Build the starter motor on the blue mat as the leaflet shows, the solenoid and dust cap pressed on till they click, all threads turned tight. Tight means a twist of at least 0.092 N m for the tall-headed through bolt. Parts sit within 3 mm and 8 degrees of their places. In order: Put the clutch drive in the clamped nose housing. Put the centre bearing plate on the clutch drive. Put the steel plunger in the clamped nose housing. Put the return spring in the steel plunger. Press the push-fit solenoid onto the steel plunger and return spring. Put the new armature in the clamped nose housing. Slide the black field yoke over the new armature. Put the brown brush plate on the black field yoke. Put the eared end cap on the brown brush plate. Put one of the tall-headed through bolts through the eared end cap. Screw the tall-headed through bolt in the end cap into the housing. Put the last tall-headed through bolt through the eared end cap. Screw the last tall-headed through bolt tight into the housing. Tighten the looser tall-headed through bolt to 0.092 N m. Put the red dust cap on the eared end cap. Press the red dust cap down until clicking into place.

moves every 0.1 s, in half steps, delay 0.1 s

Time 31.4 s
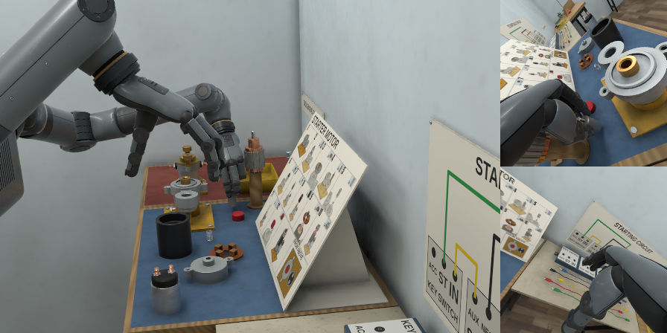C517 R470565467500600500600500494096t517487622i529606623m506607625r482607621e396559407 L482630635514599503477500597014t516470624i525439625m506439625r487460559e386595649

L473410480500488500500t502487497i499508498m500505498r500499498
L456416465499480502500t502486496r500499499
L443438453499474502500t503485495i499509497m500506497r500499499
L431460441500468500500r500499499
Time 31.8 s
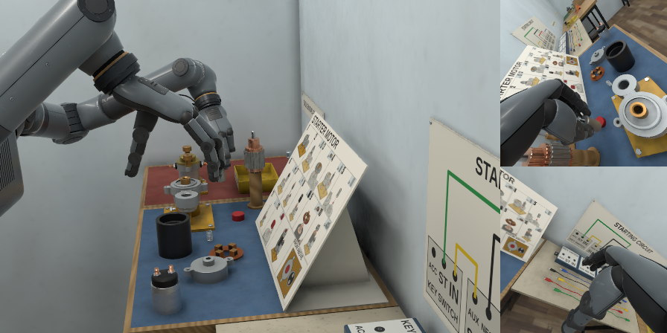C517 R470565467500600500600500494096t517487622i529606623m506607625r482607621e396559407 L473613627513599505463500593014t517469624i525438626m506439625r487458557e377592652

L428480436500466500500r500499499
L429490437499466502500
L444504451499472502500
L469522472500484500500
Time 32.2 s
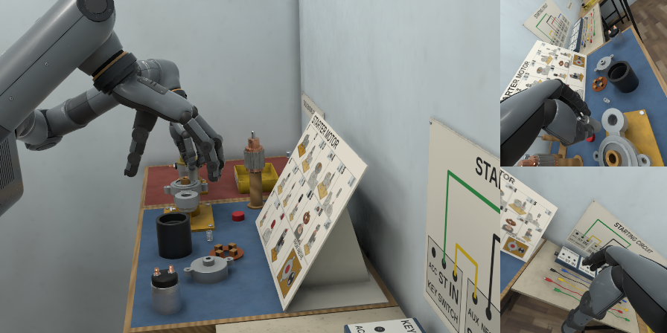C517 R470565467500600500600500494096t517487622i529606623m506607625r482607621e396559407 L458610615512599508442500581014t517469624i525439625m506439624r486457556e361596651

L490526487
L498514496499500502500
hold
hold
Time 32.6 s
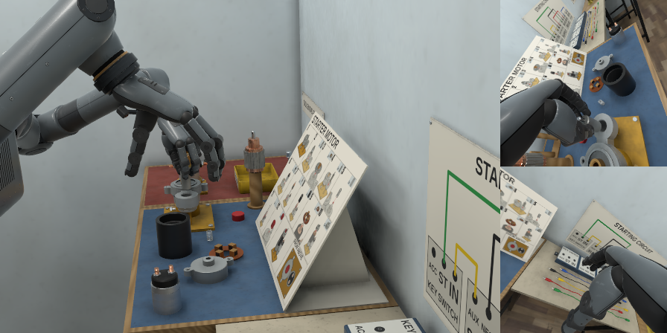C517 R470565467500600500600500494096t517487622i529606623m506607625r482607621e396559407 L457614613511599508440500580014t517469624i525439625m506439624r486457556e358598650

hold
L501506498496500502500
L501514498492500504500
L501514498494500505500
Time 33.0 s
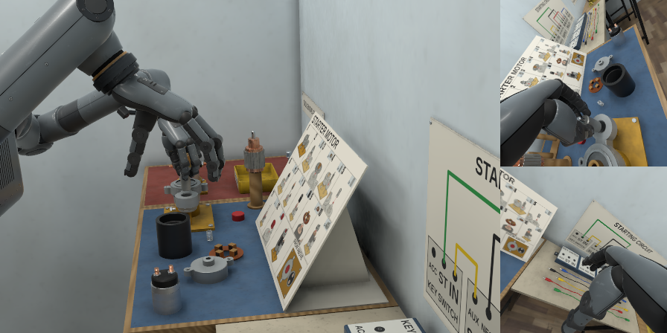C517 R470565467500600500600500494096t517487622i529606624m506607625r482607621e396559407 L457616613510599505440502580014t517469624i525439625m506439624r486457556e358598649

L500512500
L498514499499500502500
L498516499
L500520500
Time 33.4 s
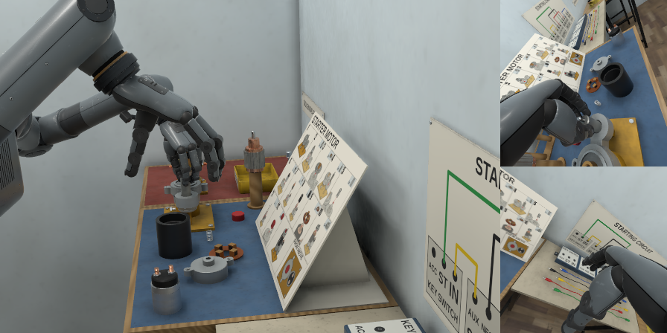C517 R470565467500600500600500494096t517487622i529606624m506607625r482607621e396559407 L457619612508600504440502580014t517469624i525439625m506439624r486457556e358599649

L500522500
L500522500
L500520500
L498512499
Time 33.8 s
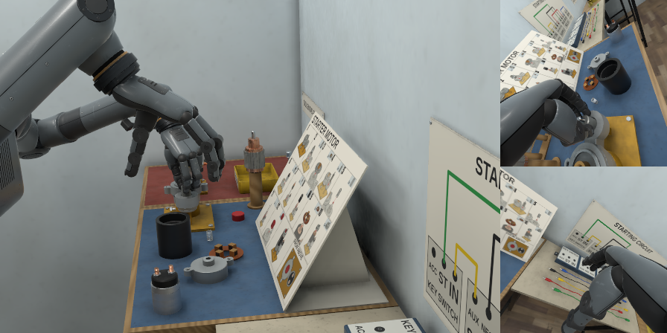C517 R470565467500600500600500494096t517487622i529606623m506607625r482607621e396559407 L457624612508600504440502580014t517469624i525439625m506439624r486457556e357600648

Lt501485496m500505498
hold
hold
L500500500t501493498i500505499m500503499
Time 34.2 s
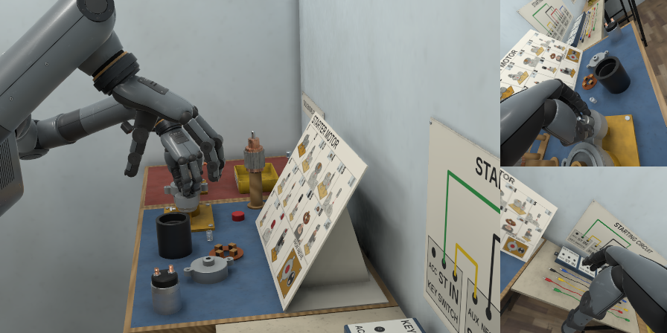C517 R470565467500600500600500494096t517487622i529606624m506607625r482607621e396559407 L456624612508600504440502580014t517469624i525439625m506439624r486457556e357600648

Lt501500500i500499500m500501500
Lt501501500m500499500
Lt500501500i500498500m500498500
Lt500501500i500498500m500497500
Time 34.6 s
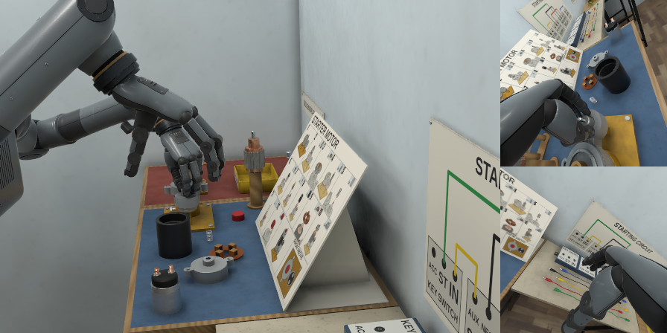C517 R470565467500600500600500494096t517487622i529606624m506607625r482607621e396559407 L457624612508600504440502580017t517471624i525437625m506438625r486457556e357600648

Lt500502500i500497500m500497500
Lt500507499i501491499m500494499r500501504
Lt500507499i501493499m500495499r500501505
Lt500504500i500496500m500496500r500500506
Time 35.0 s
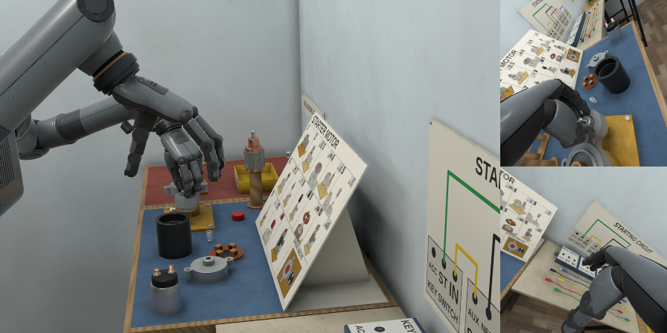C517 R470565467500600500600500494096t517487622i529606623m506607625r482607621e396559407 L456625612508600504440502580028t517477623i526430625m506432624r487458559e357600648

Lt500499500r500501506
Lt500498500i500501500r500501505
hold
L501486498r500501502
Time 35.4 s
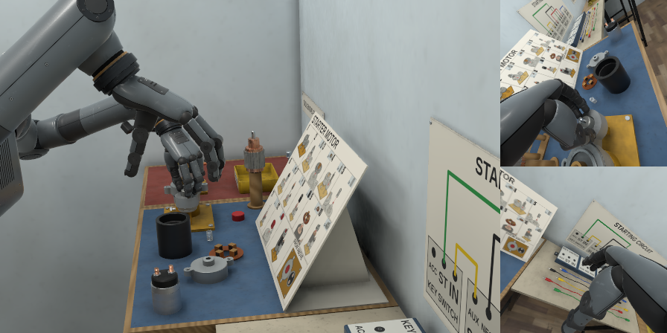C517 R470565467500600500600500494096t517487622i529606624m506607625r482607621e396559407 L456625612508600504440502580029t517476623i526430625m506431624r487459565e357600648

L501462498
L511444486499500502500
L526438462498500503500
L540454443498500506500
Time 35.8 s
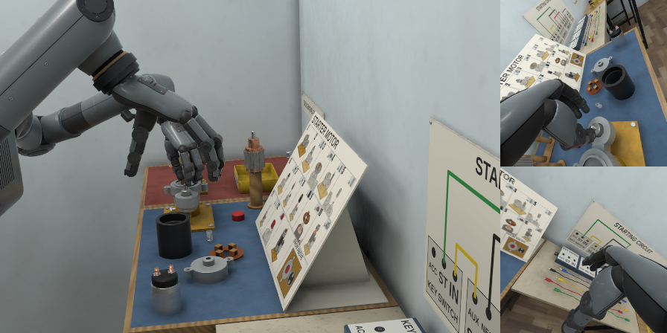C517 R470565467500600500600500494096t517487622i529606624m506607625r482607621e396559407 L459614608507600503440502580029t517476623i526430625m506431624r487460567e364597651

L551482428496500509500
L549520431495500506500e570470507
L537560447496500505500
L522584467
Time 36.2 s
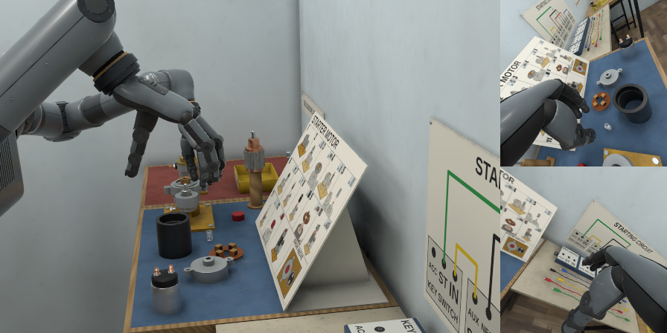C517 R470565467500600500600500494096t517487622i529606623m506607625r482607621e396559407 L469618594500600501440499580029t517476623i526430625m506431624r487460567e378591653

L510592483497500500500
L503582492
L500562497
L498538499
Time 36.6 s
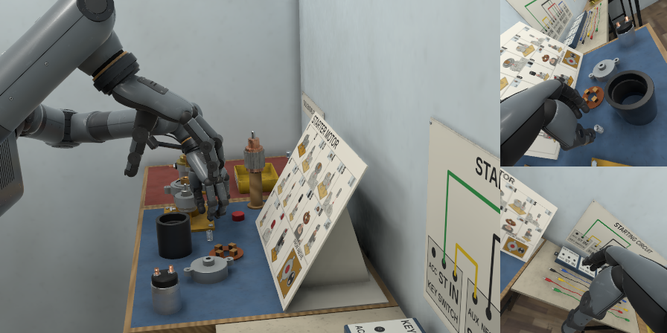C517 R470565467500600500600500494096t517487622i529606624m506607625r482607621e396559407 L470634592500600500439500580029t517476623i526430625m506431624r487460567e378596651

L500516497
hold
hold
hold
L499516502i500501500
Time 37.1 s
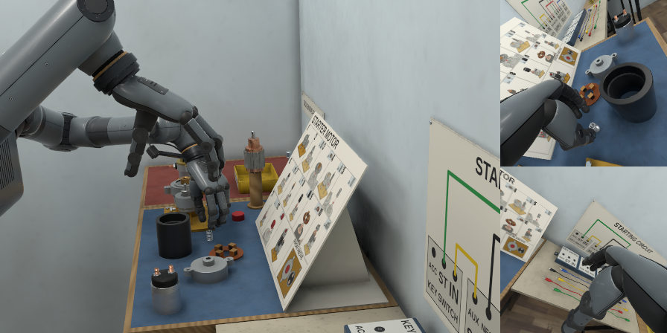C517 R470565467500600500600500494096t517487622i529606624m506607625r482607621e396559407 L470637592500600500440500580029t517476623i526430625m506431624r487460567e378597650

L498532506t500496499i500503499m500502499r500500499
L499536504t500499500i500502500m500502500r500499500
L499530502t500498500m500501500
L498518499t500495499i500502499m500503499r500500499
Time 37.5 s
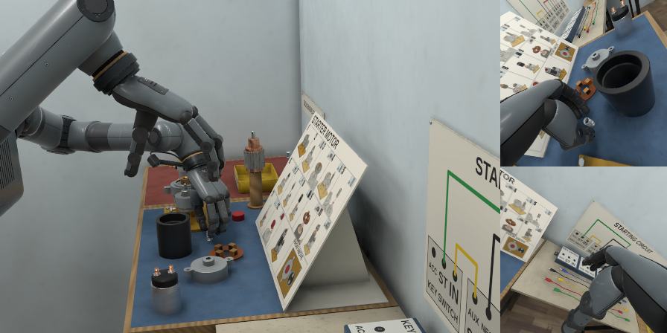C517 R470565467500600500600500494096t517487622i529606624m506607625r482607621e396559407 L470644593500600500440500580025t517474623i525432624m506432624r487459566e376599650

Lt500500501i500500501m500500501r500500501
Lt500499500i500501500m500501500r500501500
Lt500495499i500503499m500503499r500500498
Lt500501500i500499500m500499500r500500501
Lr500500501
Lt500499501i500502501m500503501
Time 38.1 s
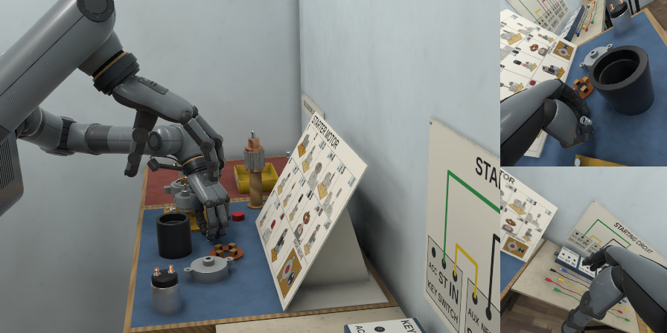C517 R470565467500600500600500494096t517487622i529606624m506607625r482607621e396559407 L470644593500600500440500580022t517472623i525433625m506433624r487460567e376599649

hold
Li499506500m500505500
Lt500496500i499506500m500505500
Lt500496500i499506500m500505500
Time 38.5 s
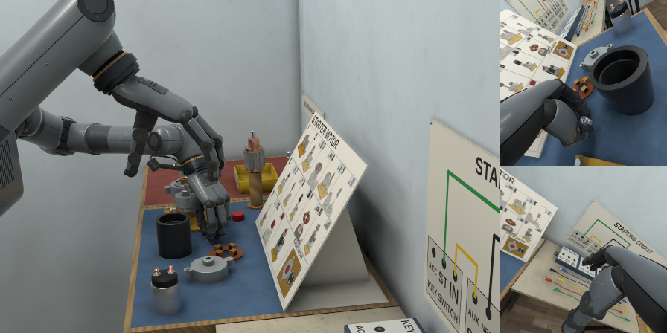C517 R470565467500600500600500494096t517487622i529606623m506607625r482607621e396559407 L470644593500600500440500580014t517469623i525439625m506438625r487460567e376599649

Lt500496500i499506500m500505500
Lt500496500i499506500m500505500
Lt500501500i500501500m500505500
Lt500498499i500503499m500501499
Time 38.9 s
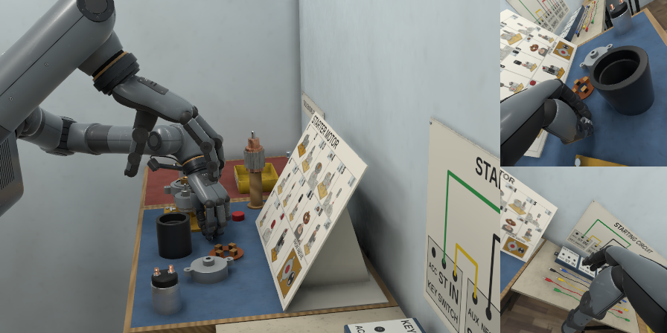C517 R470565467500600500600500494096t517487622i529606624m506607625r482607621e396559407 L470644593500600500440500580008t517468624i524443626m506444625r487460567e376599649

Lt501493498i500504498m500502498r500500498
Lt500494499m500500499r500500497
Li500503499
Lr500500497
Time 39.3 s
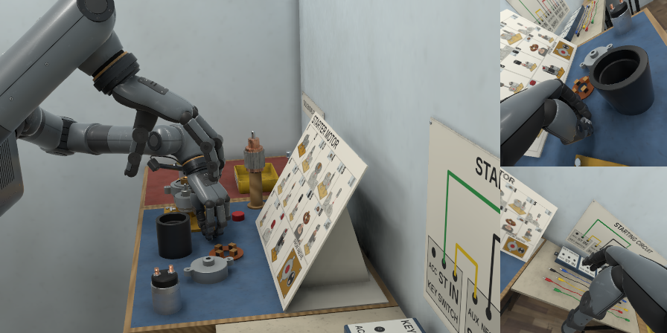C517 R470565467500600500600500494096t517487622i529606624m506607625r482607621e396559407 L470644593500600500440500580007t516467624i524443625m506443625r487460564e376599649

hold
hold
L500476500t501495498r500499499
L499452502
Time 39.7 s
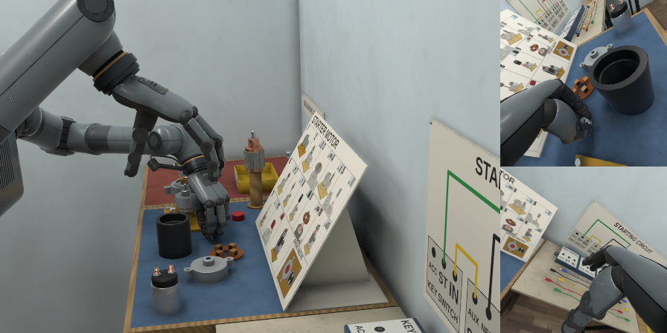C517 R470565467500600500600500494096t517487622i529606624m506607625r482607621e396559407 L470642593500600500439500580007t516467624i524443625m506443625r487460562e376599650

L496430505
L493416512
L486412519
L479416532m500502499r500500499
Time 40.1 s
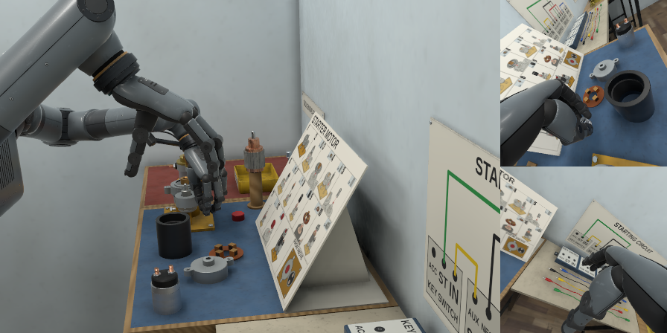C517 R470565467500600500600500494096t517487622i529606623m506607625r482607621e396559407 L468625595501600500439501580007t516466623i524443625m506443625r487459562e376593652

L467428548t502494499i500504499
L459442559r500500498
L457458565
L459474562m500502499
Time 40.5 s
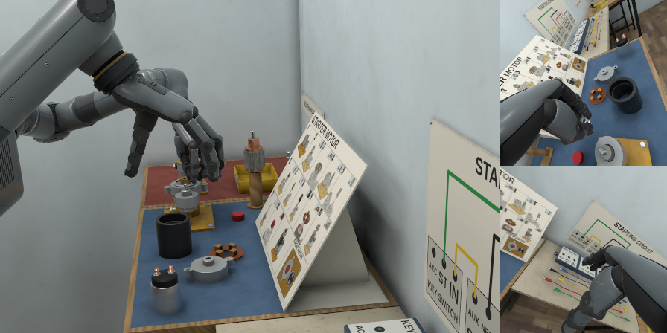C517 R470565467500600500600500494096t517487622i529606623m506607625r482607621e396559407 L460612607501600500440501580007t517466624i524443625m506443625r487459560e367592653

L472500541
L487520520
L497520508
L499508502
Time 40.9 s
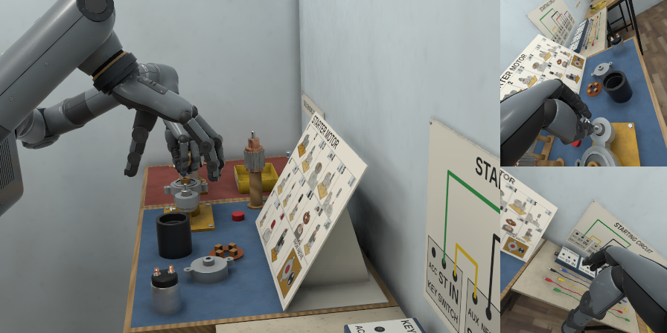C517 R470565467500600500600500494096t517487622i529606623m506607625r482607621e396559407 L456613613500600500440500580007t517466624i524443625m506443624r487459560e362594652

hold
hold
L501510498499500502500
L502518497498500503500
L501520498
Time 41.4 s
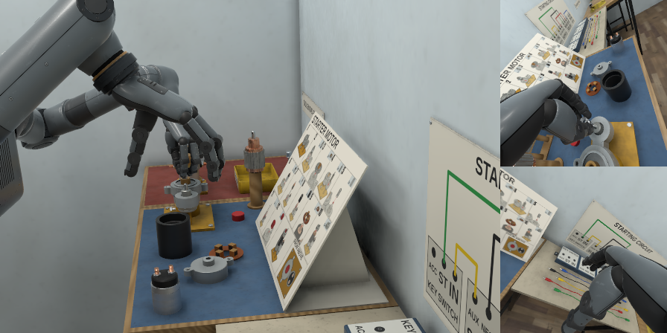C517 R470565467500600500600500494096t517487622i529606624m506607625r482607621e396559407 L456615612499600499440500580007t517466624i524443625m506443624r487459560e362595651

L500518500t500495498
L500520500
L500520500
L498514499
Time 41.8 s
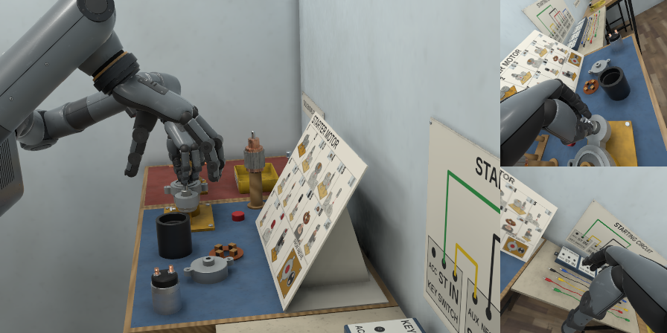C517 R470565467500600500600500494096t517487622i529606624m506607625r482607621e396559407 L457619612499600499440500580007t517466623i524443625m506443624r487459560e361596651

hold
L500500500
hold
hold
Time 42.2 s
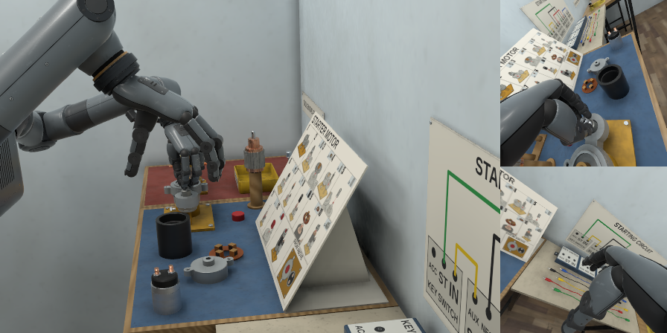C517 R470565467500600500600500494096t517487622i529606623m506607625r482607621e396559407 L456620612499600499440500580007t517466623i524443625m506443624r487459560e361596651

hold
Lt500497500i500502500m500501500
Lt500500501i500501500m500501500
Lt500501500i500499500m500499500
Lt500501499i500498499m500498499
